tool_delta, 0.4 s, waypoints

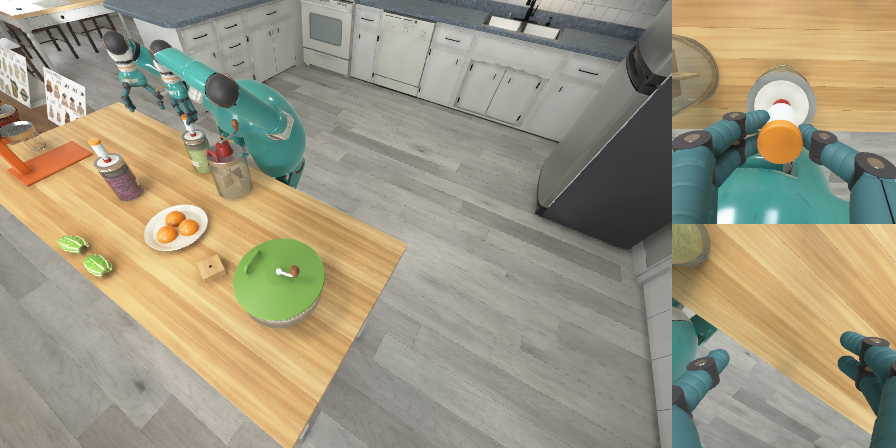R -761 625 1122, 0 100 0, -98 0 -18, 95, tips 0 -57 146, 12 55 146, -12 55 146. L -558 612 1018, -1 100 -2, -83 0 56, 22, tips 0 19 144, 12 -20 146, -12 -21 145. Base. Camera 854, 4 77 64, 100 -5 0

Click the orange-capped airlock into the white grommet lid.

R500500500t500500500i500501500 L500500499501499500486t500492498i500508498m500506499 B500500500
